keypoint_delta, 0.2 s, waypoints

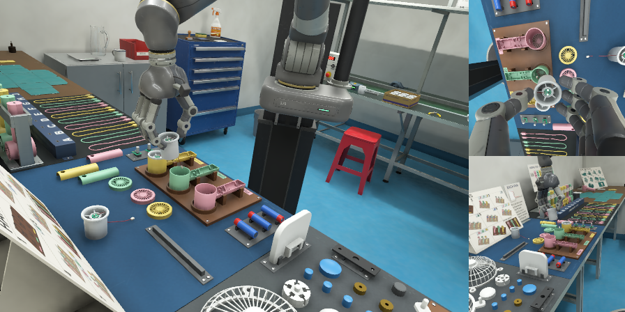R -127 324 790, 10 99 8, -80 12 -59, 51, tips 0 -37 176, 30 31 177, 0 38 179, -30 31 177. Base. Camera 502, 5 42 91, 99 -12 0

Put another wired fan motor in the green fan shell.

R500500500488502491512498509t500502500i500501500m500493499r500501500 B500500500
